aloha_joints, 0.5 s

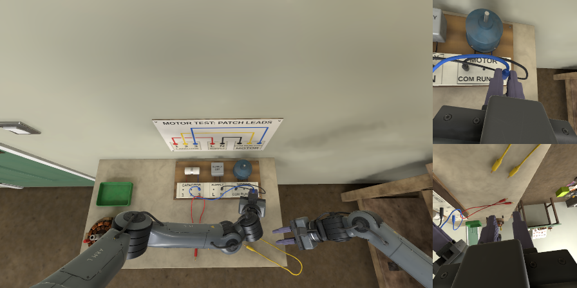R joints -18 61 -30 106 -54 6 172, 166 -231 987, -16 70 -70, -97 -22 0, 26. L joints 27 1 -105 77 32 -63 72, 328 -154 955, 61 -22 -76, -15 -98 16, 11. Torso joints 699. Base. Head 0 69. Camera 216 0 1806, 36 0 -93, 0 -100 0
[0.474, 0.020, -1.826, 1.347, 0.566, -1.092, 1.251, 0.11, -0.318, 1.058, -0.518, 1.847, -0.940, 0.102, 3.007, 0.28, 0.699, 0.000, 0.000, 0.000, -0.001, 1.199]

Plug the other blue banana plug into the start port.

[0.503, -0.085, -1.946, 1.081, 0.525, -0.964, 1.214, 0.00, -0.318, 1.058, -0.518, 1.845, -0.941, 0.103, 3.006, 0.28, 0.699, 0.000, 0.000, 0.000, 0.001, 1.199]
